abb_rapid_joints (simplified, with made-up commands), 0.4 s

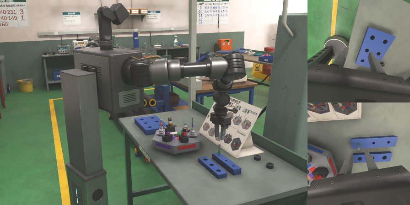R joints 97 45 -124 103 -61 -1 -23, 490 -353 143, 0 0 -100, -18 -98 0, 34. L joints 108 55 -120 110 -72 5 -142, 470 401 232, 0 0 -100, 96 -27 0, 58. Torso joints 899. Base. Camera -721 -1260 751, 62 74 -27, 76 -65 -2
T_ROB_R: MoveAbsJ [97.0,44.8,-123.5,103.1,-61.1,-1.2,-23.3], v10, fine, tool0;
T_ROB_R: g_MoveTo 34.0;
T_ROB_L: MoveAbsJ [108.4,54.6,-120.2,110.3,-72.4,4.8,-142.3], v10, fine, tool0;
T_ROB_L: g_MoveTo 57.5;
Set_torso [898.6];
Set_base [0.0,0.0,0.0];

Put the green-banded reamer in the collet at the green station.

T_ROB_R: MoveAbsJ [93.9,44.2,-123.8,100.9,-59.0,-2.7,-24.7], v60, fine, tool0;
T_ROB_L: MoveAbsJ [108.4,54.6,-120.2,110.4,-72.4,4.8,-142.2], v10, fine, tool0;
